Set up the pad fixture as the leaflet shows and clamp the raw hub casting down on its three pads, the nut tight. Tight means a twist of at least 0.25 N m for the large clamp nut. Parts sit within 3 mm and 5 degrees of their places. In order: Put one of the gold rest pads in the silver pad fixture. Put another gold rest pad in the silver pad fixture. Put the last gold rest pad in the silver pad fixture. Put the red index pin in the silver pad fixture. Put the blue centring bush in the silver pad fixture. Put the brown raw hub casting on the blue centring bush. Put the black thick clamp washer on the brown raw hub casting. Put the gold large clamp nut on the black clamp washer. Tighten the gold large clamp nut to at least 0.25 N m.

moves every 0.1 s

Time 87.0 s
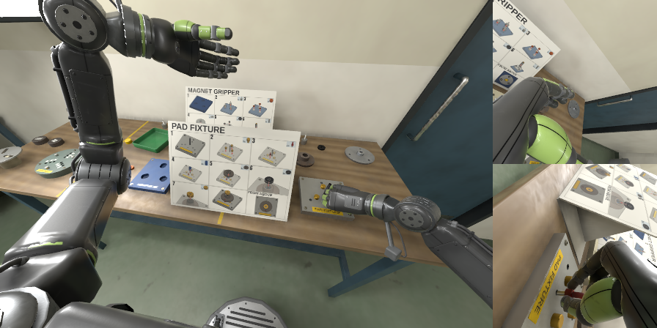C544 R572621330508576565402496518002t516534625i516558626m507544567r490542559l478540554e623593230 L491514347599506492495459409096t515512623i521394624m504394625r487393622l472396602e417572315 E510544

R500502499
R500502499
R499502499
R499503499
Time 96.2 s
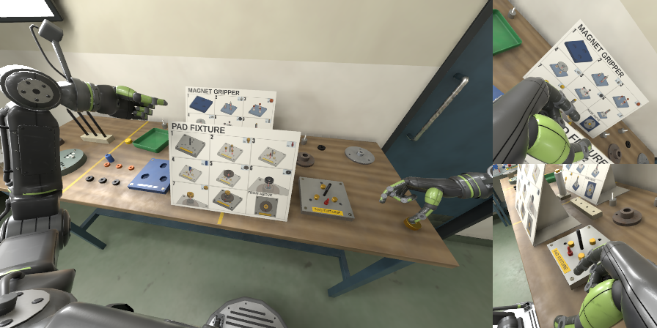C544 R609604312440568458443499582040t515509624i515584625m507543574r490540566l479539559e625583245 L439550361591532528540460417014t516475624i516434625m506457574r490460566l478461559e388587286 E510544

L458527509499485510500
L458527509499485511500
L458527509498485511500
L458527509498485511500
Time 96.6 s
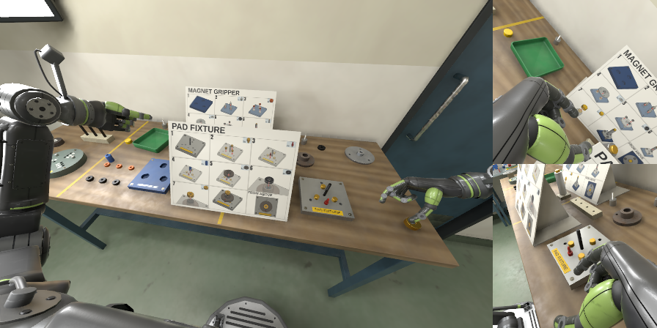C544 R609604312440568458443499582040t515509624i515584625m507543574r490540566l479539559e625583245 L420562366576546546563466430022t515479624i515427626m506457574r490460567l479461560e383589277 E510544

L459528509499485510500
L458528510499485510500
L459528510498486509500
L459527510498487509500
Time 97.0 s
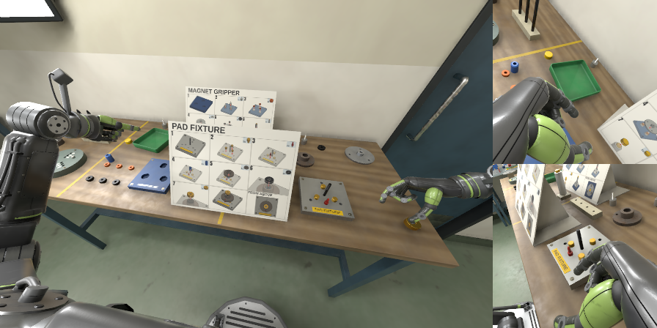C544 R609604312440568458443499582040t515509624i515584625m507543574r490540566l479539559e625583245 L403574371560556558579475444022t515479624i515427626m506457574r490460567l479461560e382591272 E510544

L459527510499488509500
L458528510499489508500
L458528510499490507500
L459528510499490506500
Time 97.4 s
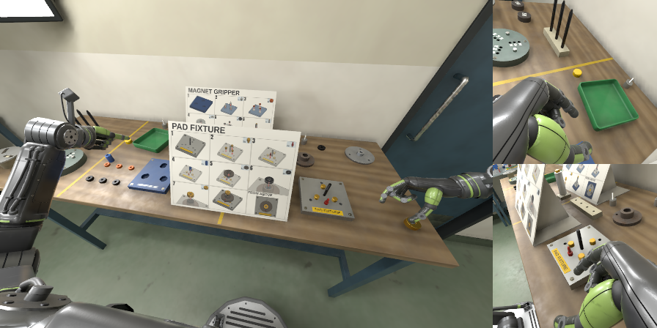C544 R609604312440568458443499582040t515509624i515584625m507543574r490540566l479539559e625583245 L382588377540564566590485460022t515479624i515427626m506457574r490460567l479461560e382593269 E510544

L459529510500491506500
L459528511500492506500
L458528511499493505500
L459527511500493504500
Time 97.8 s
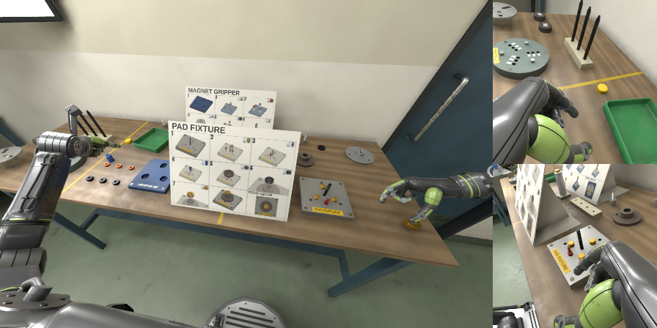C544 R609604312440568458443499582040t515509624i515584625m507543574r490540566l479539559e625583245 L365599382528567569595492470022t515479624i515427626m506457574r490460567l479461560e383595271 E510544

L461526510500494504500
L464524509500495504500e504497513
L470520508500496503500e504496513
L476515507500496502500e506497514
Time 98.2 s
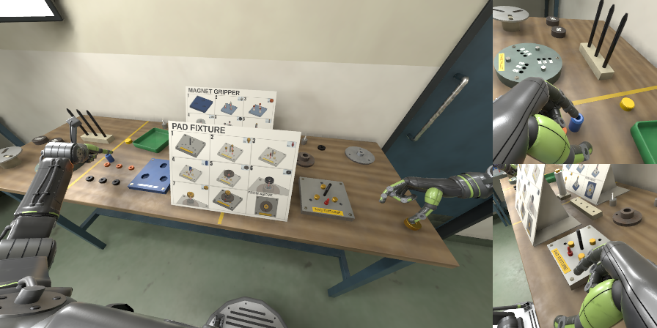C544 R609604312440568458443500582040t515509624i515584625m507543574r490540566l479539559e625583245 L346612387517569570598497478022t515479624i515427626m506457574r490460567l479461560e385594275 E510544

L484510505500496502500
L490506503500497502500
hold
hold
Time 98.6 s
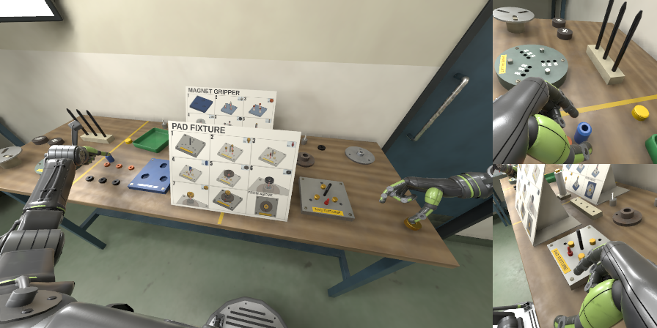C544 R609604312440568458443500582040t515509624i515584625m507543574r490540566l479539559e625583245 L341616388513570570598499482022t515479624i515427626m506457574r490460567l479461560e387593279 E510544

L501498499
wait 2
L500498499
L500497498
hold
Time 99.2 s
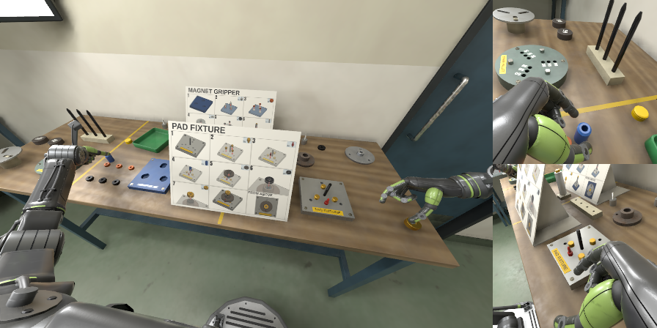C544 R609604312440568458443500582040t515509624i515584625m507543574r490540566l479539559e625583245 L341615388513570570598499482022t515479624i515427626m506457574r490460567l479461560e387593279 E510544

hold
L500499499
Le504503503
L501498500e510508506
Le514511508
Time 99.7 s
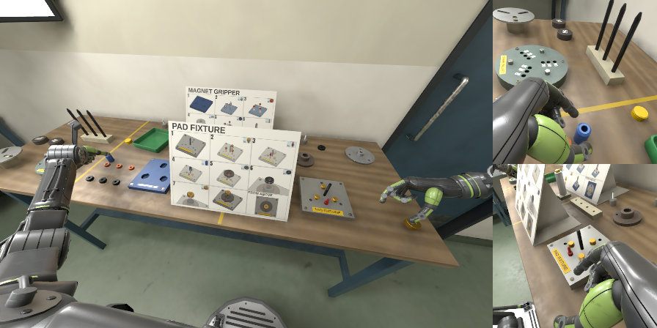C544 R609604312440568458443500582040t515509624i515584625m507543574r490540566l479539559e625583245 L341615388513570570598499482022t515479624i515427626m506457574r490460567l479461560e389595280 E510544

Le515511509
L501499499e514510508
L501499499e509506505
R500499499
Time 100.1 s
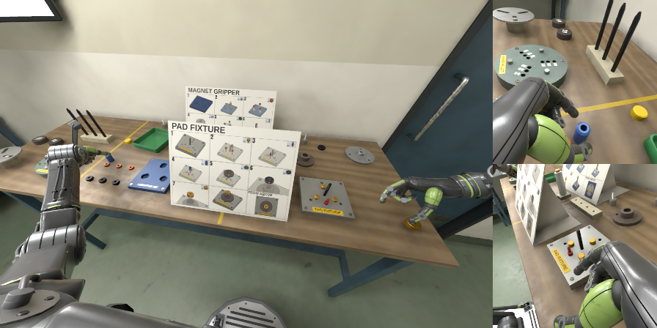C544 R609604312440568458443500582040t515509624i515584625m507543574r490540566l479539559e625583245 L341615388513570570598500482022t515479624i515427626m506457574r490460567l479461560e394599283 E510544

hold
hold
L497505503
L495511507
L496513509
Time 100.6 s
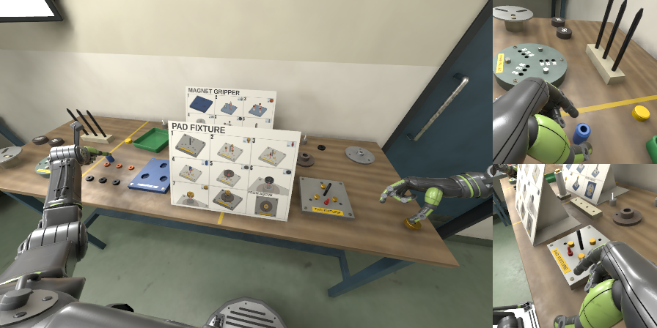C544 R609604312440568458443500582040t515509624i515584625m507543574r490540566l479539559e625583245 L340618390513570570598499482022t515479624i515427626m506457574r490460567l479461560e394597285 E510544

L498513508
L499510505
L500507503
L500504501
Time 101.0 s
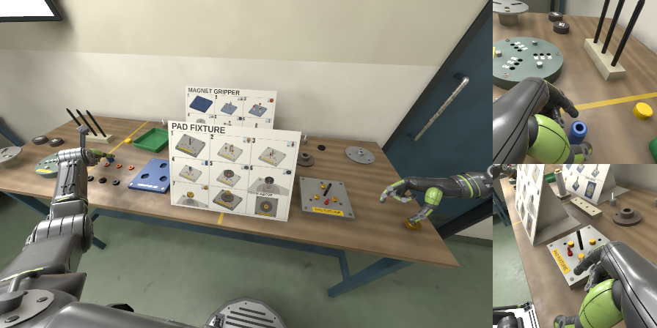C544 R609604312440568458443500582040t515509624i515584625m507543574r490540566l479539559e625583245 L339623393513570570598499482022t515479624i515427626m506457574r490460567l479461560e396596289 E510544

L501503499
hold
hold
hold
Lt500494500i500507500
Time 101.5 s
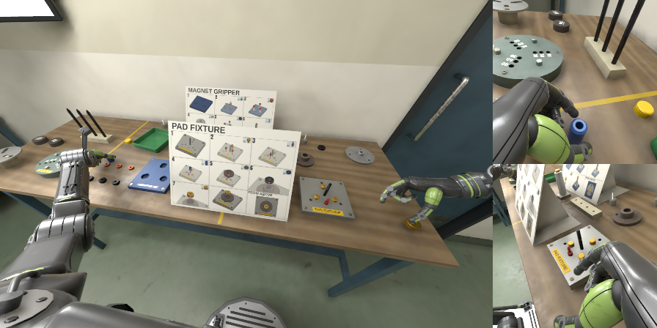C544 R609604312440568458443500582040t515509624i515584625m507543574r490540566l479539559e625583245 L339624393513570570598500482022t515479624i515427626m506457574r490460567l479461560e396596289 E510544

hold
Li500507500
Lt500495500i500507500
Li500507500
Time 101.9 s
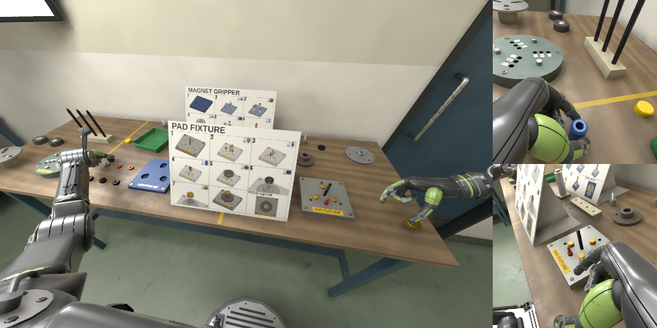C544 R609604312440568458443500582040t515509624i515584625m507543574r490540566l479539559e625583245 L339624393513570570598500482011t515472624i515436626m506457574r490460567l479461560e396596289 E510544

Lt500496500i500502499
Lt500498499i501505498r500500499
Lt500494498i501509497m500500498r500500498l500500499
Lt501490497i502513497m500500497r500500497l500500497
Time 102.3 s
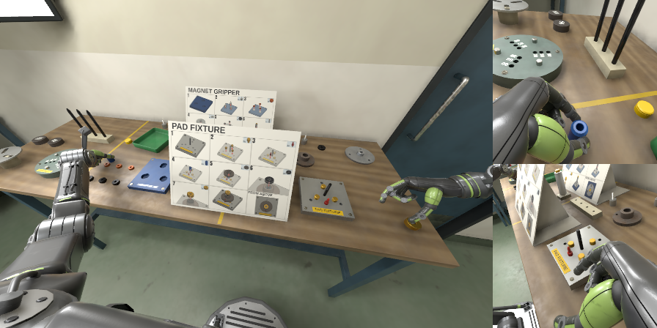C544 R609604312440568458443500582040t515509624i515584625m507543574r490540566l479539559e625583245 L339624393513570570598499482010t515472624i516438625m506457574r490460566l479461560e396596289 E510544

Lt501488497i502513497m500500497r500500497
L500494499501501500500t501487497m500500497r500500497l501500497
L500486499501503500500m500500497r500500497l501500498
L502476496500506500500i501511496m500500497r500500497l501500498
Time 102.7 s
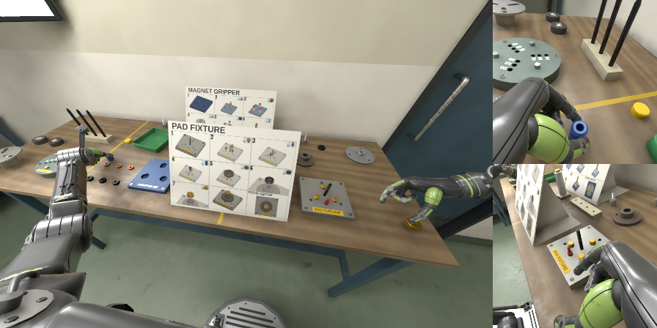C544 R609604312440568458443500582040t515509624i515584625m507543574r490540566l479539559e625583245 L339621393515569570598499479009t515472624i516439626m506456570r490460562l479461556e396595288 E510544

L507468491500510500500t501488497m500500497r500500497l500500498
L516464486500514500500
L526463481500515500500m500500497r500499497l500500498
L525471483501512500500
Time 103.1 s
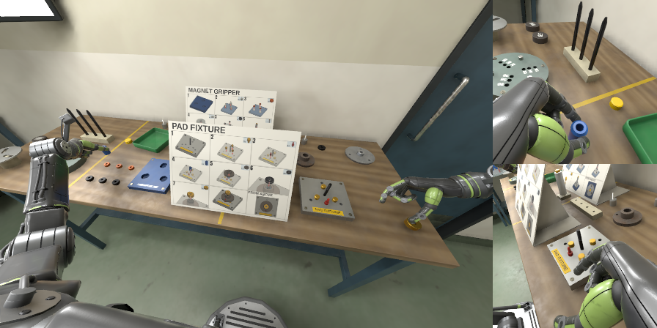C544 R609604312440568458443500582040t515509624i515584625m507543574r490540566l479539559e625583245 L346608388526570567593500463009t515472624i515439626m506456567r490460559l479460554e390596281 E510544

L513485491501507500500t502488497m500500497l500499498
hold
Lm500499498r499499499
L500499499
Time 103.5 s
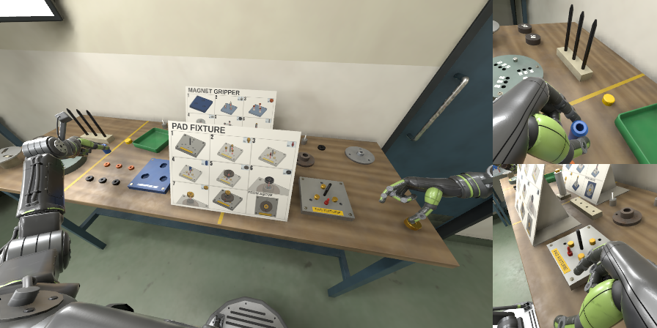C544 R609604312440568458443500582040t515509624i515584625m507543574r490540566l479539559e625583245 L350604386530569565591500458009t515472624i515439626m506456564r490459557l479460552e389597279 E510544

L509492494500503500500m500499499r500499499l500499499
L524480485500507499500
L536471480500509499500
L541470479500510500500r499499499e494503484
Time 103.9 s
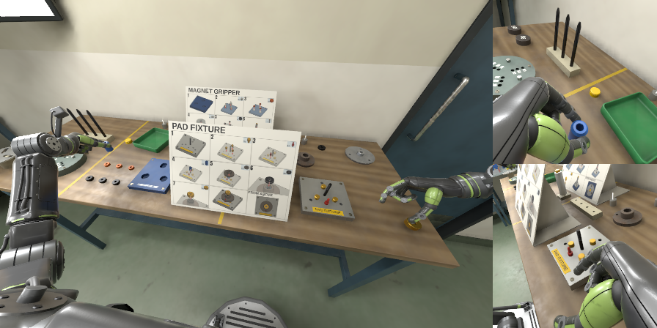C544 R609604312440568458443499582040t515509624i515584625m507543574r490540566l479539559e625583245 L361596380537569562586500449010t515472624i515439626m506455563r490458556l478459551e388599274 E510544

L543472480500509500500e495502487
L544473481500508500500
L545473482500508499500
L546474483500507499500
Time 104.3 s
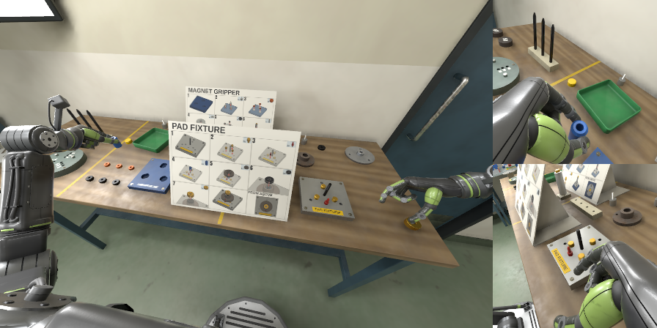C544 R609604312440568458443500582040t515509624i515584625m507543574r490540566l479539559e625583245 L381585372544569557580500439010t515472624i515439626m506455563r489457556l478459551e387600270 E510544

L546474484500506500500
L546475484500506500500
L546475485500505499500
L547475485500505499500
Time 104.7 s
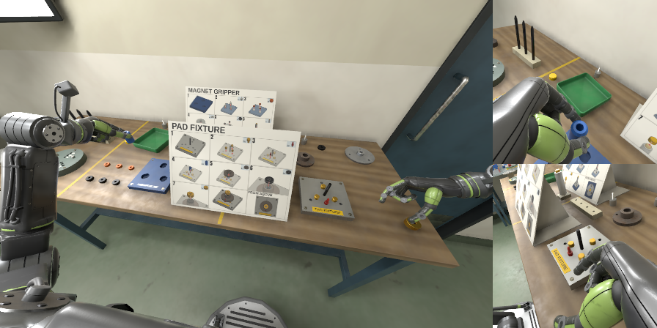C544 R609604312440568458443500582040t515509624i515584625m507543574r490540566l479539559e625583246 L401575366548569554575500434010t515472624i515439626m506455563r489457556l478459551e387599271 E510544

L548475485499505500500
L547476486500504500500e498485516
L547477487500504500500e500484519
L548477486500504499500e503483523
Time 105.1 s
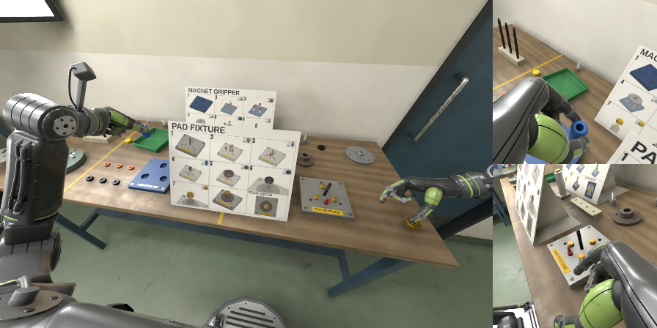C544 R609604312440568458443500582040t515509624i515584625m507543574r490540566l479539559e625583246 L422566360551570551571500429010t515472624i515439626m506455563r489457556l478459551e386594278 E510544

L548478487500504499500e506481527
L549479487500503500500e502473526
L549479487500503500500e500464525
L548480487500503500500e504463526
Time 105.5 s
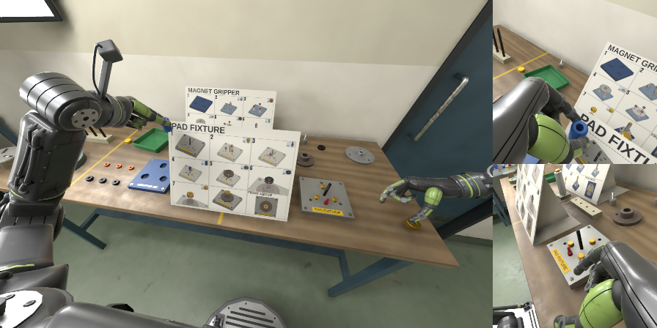C544 R609604312440568458443500582040t515509624i515584625m507543574r490540566l479539559e625583245 L444557354553570549568500427010t515472624i515439626m506455563r489457556l478459551e387582289 E510544

L549482487500503500500e512466530
L550483488500503499500e519468532
L550484489500503499500e525468532
L550484488500503500500e527465530
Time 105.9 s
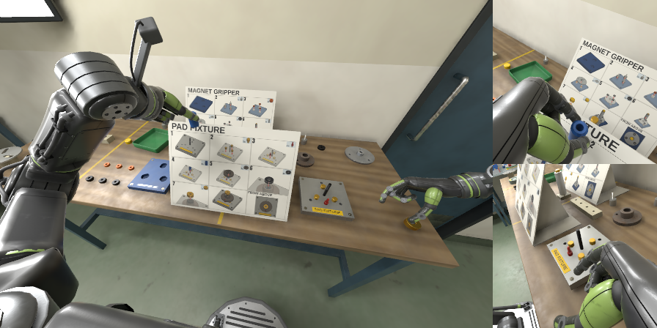C544 R609604312440568458443500582040t515509624i515584625m507543574r490540566l479539559e625583245 L466551349555570547565500424010t515472624i515439626m506455563r489457556l478459551e395567303 E510544

L551486488501503500500e531463527
L551488489501503500500e533463524
L551489489e536460520
L551491490500502500500e537460516
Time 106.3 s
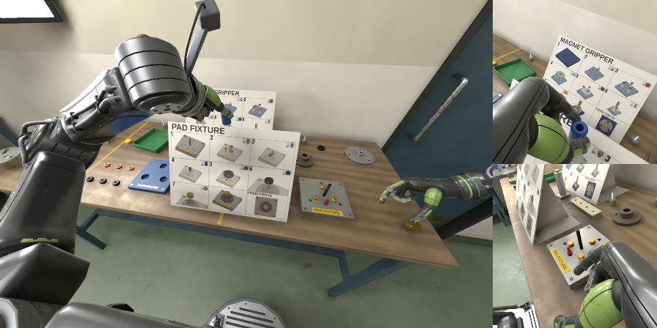C544 R609604312440568458443500582040t515509624i515584625m507543574r490540566l479539559e625583245 L489547345556569545563500422010t515472624i515439626m506455563r489457556l478459551e410550314 E510544

L551494490500502500500e536460511
L551496491500502499500e537461507
L550500491500502499500e538463503
L550503492500502500500e540468501
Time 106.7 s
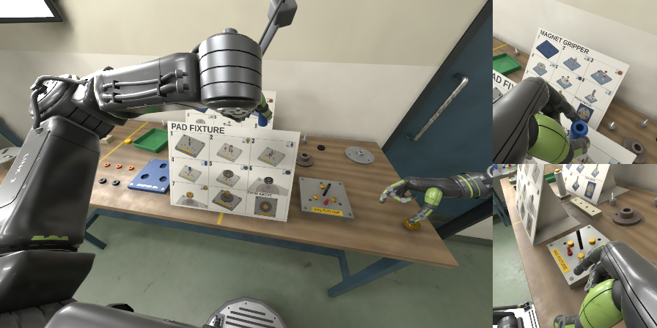C544 R608604312440568458443499582040t515509624i515584625m507543574r490540566l479539559e624583245 L512546341557569544561500420010t515472624i515439626m506455563r489457556l478459551e427533317 E510544

L550507494500502500500e545479501
L550511494e549493503
L549515495500502499500e548502503
L547520496
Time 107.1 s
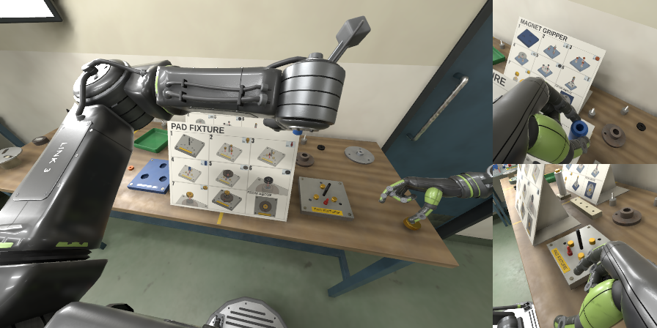C544 R608604312440568458443499582040t515509624i515584625m507543574r490540566l479539559e624583245 L534552339558570542559500419010t515472624i515439626m506455563r489457556l478459551e447528318 E510544

L545523496501501499500
L543526497501501500500
L541530498e541516496
L539533499e538517494
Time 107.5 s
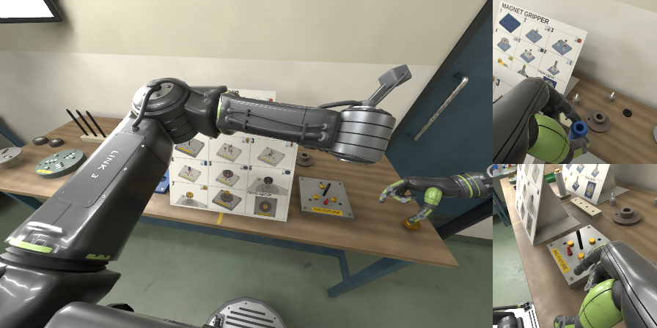C544 R608604312440568458443499582040t515509624i515584625m507543574r490540566l479539559e624583245 L554565339558570542558500419010t515472624i515439626m506455563r489457556l478459551e466534317 E510544

L536536499501501499500e536525494
L533539500e532531494
L528540501500501499500e527536494
Re499501502 L523541501e523545493
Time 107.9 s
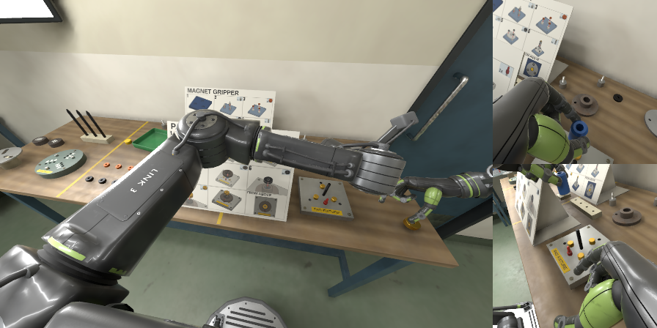C544 R608604312440568459443499582040t515509624i515584625m507543574r490540566l479539559e624583245 L568583339559569541557500418010t515472624i515439626m506455563r489457556l478459551e479546314 E510544

Re499501502 L517538500e518544493
L511533500t502487496i501510497e511538493
L505525500e506533494
L501518499e504524495
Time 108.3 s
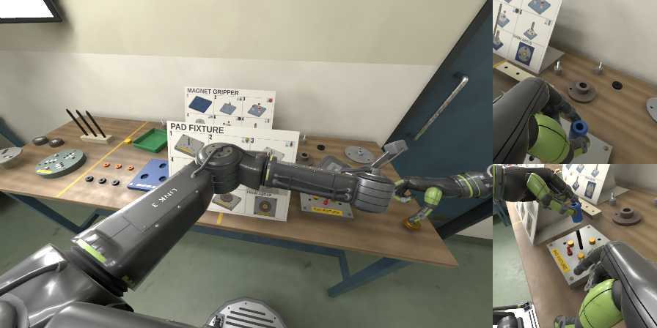C544 R608604312440568458443499582040t515509624i515584625m507543574r490540566l479539559e624583245 L573596340559569541557500418009t516471624i515438626m506455563r489457556l478459551e485563311 E510544

L499511498e502513497
Le502505498
Lt502489497i502512496
hold
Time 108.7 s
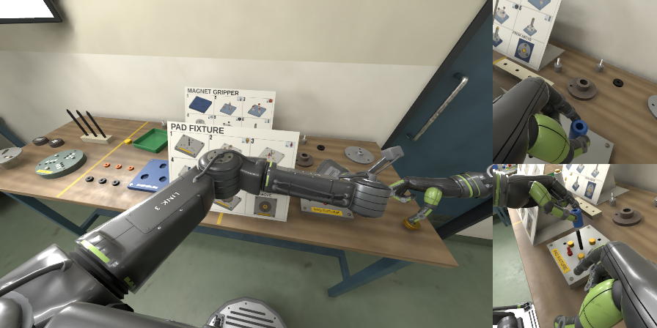C544 R608604312440568458443499582040t515509624i515584625m507543574r490540566l479539559e624583245 L573599339559569541557500418009t516471624i515438626m506455563r489457556l478459551e485566311 E510544

hold
hold
hold
L497498500
hold
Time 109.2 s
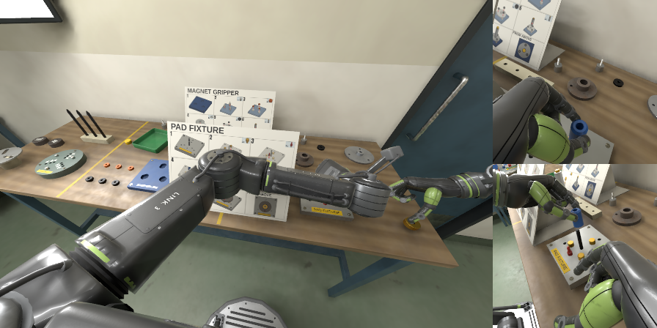C544 R608604312440568458443499582040t515509624i515584625m507543574r490540566l479539559e624583245 L573599340559569541557500418009t517471624i515438626m506455563r489457556l478459551e484566311 E510544

Lt500489497i502512497
hold
hold
L497501498500500502500
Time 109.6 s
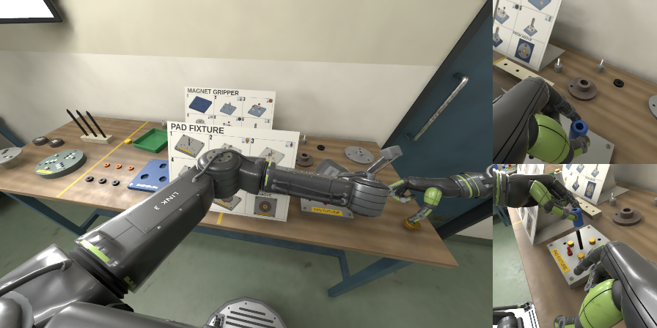C544 R608604312440568458443499582040t515509624i515584625m507543574r490540566l479539559e624583245 L573599340559569541557500418009t516471624i515438626m506455563r489457556l478459551e484566311 E510544

L495504498500500503500
L494505499500500503500
L495505499500500503500
L496505499
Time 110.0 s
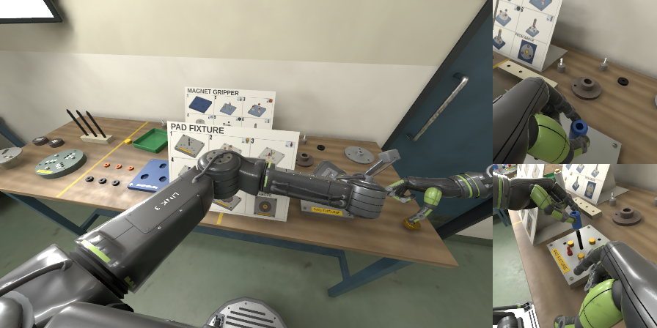C544 R608604312440568458443499582040t515509624i515584625m507543574r490540566l479539559e624583245 L571601340556572541557502418009t516471624i515438626m506455563r489457556l478459551e484567311 E510544

L497505498500500501500e501508498
L498505499e501511497
L499505499e501510497
L499505499e502508497
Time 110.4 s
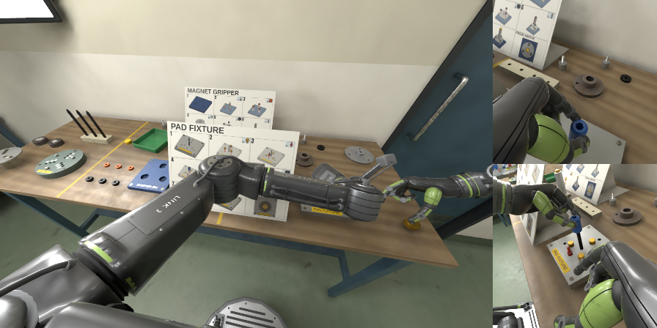C544 R608604312440568458443499582040t515509624i515584625m507543574r490540566l479539559e624583245 L571604340555573541557503418009t516471624i515438626m506455563r489457556l478459551e484571310 E510544

L499508499
L499512499
L499516499e501514495
L498518499e499519494
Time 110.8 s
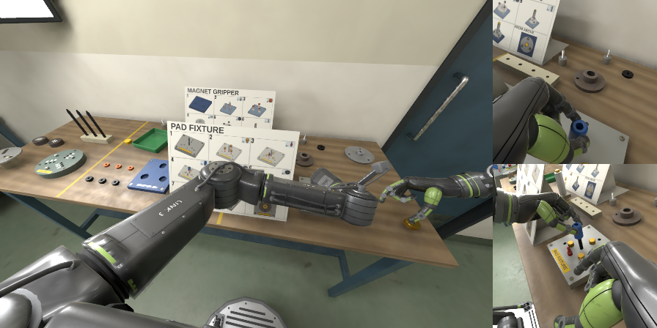C544 R608604312440568458443499582040t515509624i515584625m507543574r490540566l479539559e624583245 L571610340555573541557503418009t516471624i515437626m506455563r489457556l478459551e484575309 E510544

L498519499e500519493
L499518499e501519492
L499514498e501517492
L499509498e501512494
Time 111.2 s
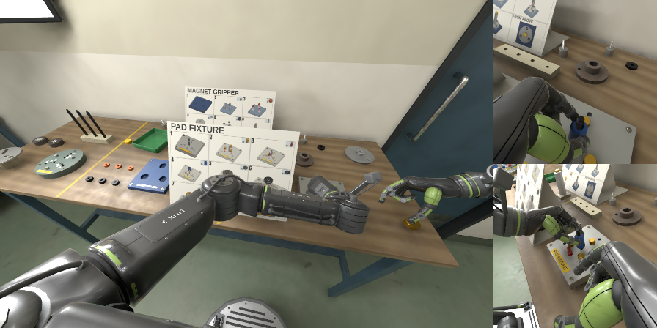C544 R608604312440568458443499582040t515509624i515584625m507543574r490540566l479539559e624583245 L571618339555573541557503418009t516470624i515437626m506455563r489457556l478459551e484583306 E510544

L499506499e501505497
hold
hold
Lt500492498i501510497
L499498499t500497499i500503499
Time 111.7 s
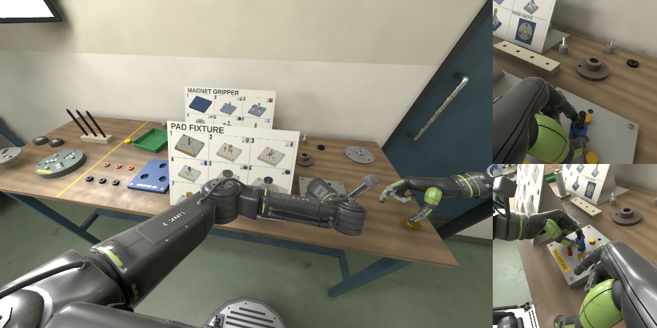C544 R608604312440568458443499582040t515509624i515584625m507543574r490540566l479539559e624583245 L571620340555573541557503418009t516471624i515437626m506455563r489457556l478459551e484585306 E510544

L499496499t500501500i500499500
L498493498t500503500i500497500
L497487498500501500500t500505500i500495500
L495482497t500517501i500482499m500502503r500500503l500501501
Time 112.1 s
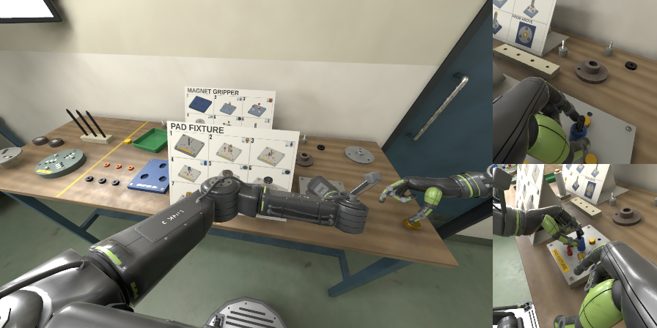C544 R608604312440568458443499582040t515509624i515584625m507543574r490540566l479539559e624583245 L570616339555573541557503418016t515475624i515432626m506455563r489457556l478459551e483584307 E510544

L493474495500502500500t500518501i500480499m500502505r500501504l501502505
L492466494500503499500t500513500i500486499m500501509r500502507l500501504
L490458492500504499500m500500506r500501504l500501503e490475514
L487454491500506500500m500499505r500499503l500500502e487462518
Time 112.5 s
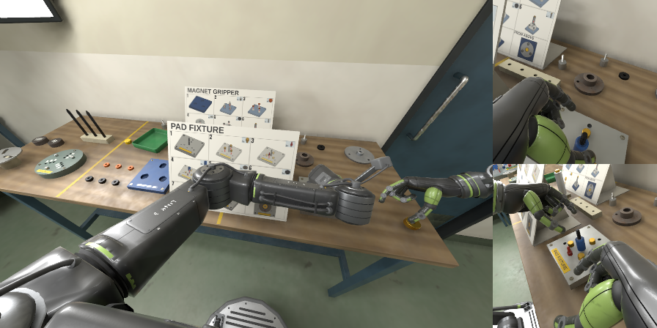C544 R608604312440568458443499582040t515509624i515584625m507543574r490540566l479539559e624583245 L567600336558572538552502415039t515490624i515415625m506457572r490459562l478460556e479577311 E510544

L485452491500509500500t500501500m500500503r500500502e482455519
L483452491500511499500m500500502l501500502e476449518
L479453493500514499500r500500502e467453516
Re499500502 L476454497500516499500r500500502l501500502e460467513
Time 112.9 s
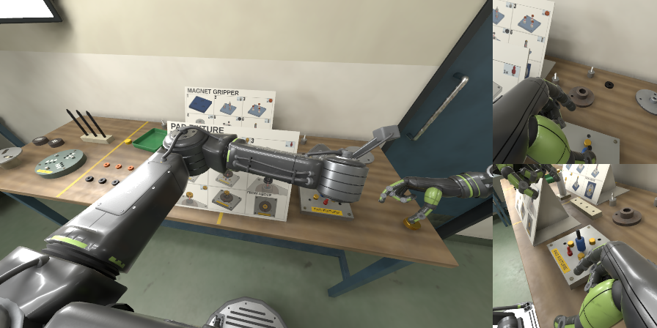C544 R608604312440568458443499582040t515509624i515584625m507543574r490540566l479539559e624583245 L560580333565571527535503407040t515491624i515415625m506457574r490459565l478461558e468557319 E510544

L473456502499517499500e454479510
L472458506499517499500r500501501e451484507
L470460512499517498500l500500501e450487503
L468463517499516498500
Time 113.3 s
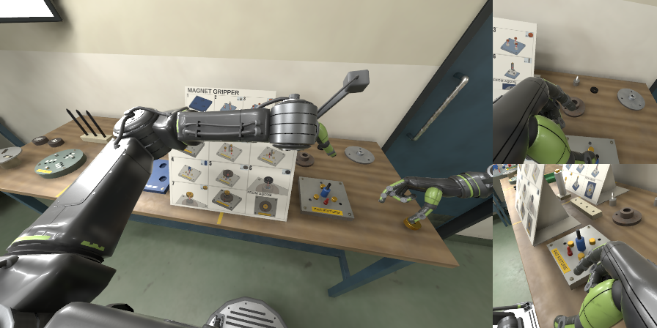C544 R608604312440568458443499582040t515509624i515584625m507543574r490540566l479539559e624583245 L548562336571570509511501401040t515491624i515415625m506457574r490460566l479461559e447549322 E510544

L467468522499515499500
L468473525499514499500
L472478525499512499500
L477483522499511499500
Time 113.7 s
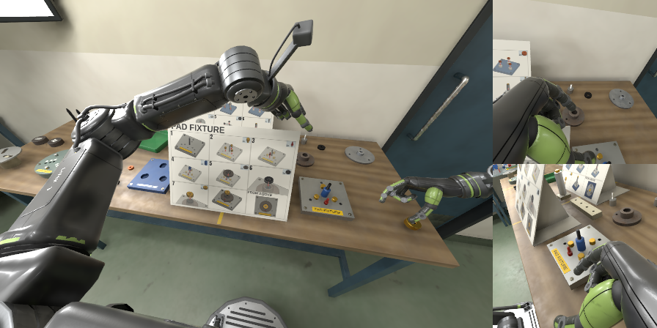C544 R608604312440568458443499582040t515509624i515584625m507543574r490540566l479539559e624583245 L536551346572569494491500400040t515491624i515415625m506457574r490460566l478461559e429548320 E510544

L484489515500509499500
L489493509500507499500
L494496504500504499500
hold
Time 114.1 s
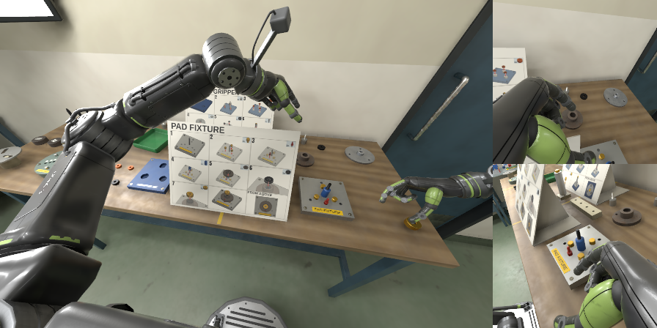C544 R608604312440568458443499582040t515509624i515584625m507543574r490540566l479539559e624583245 L532549350572568487482500402040t515491624i515415625m506457574r490460566l478461559e424549319 E510544

hold
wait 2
L499500498
L499501498
hold
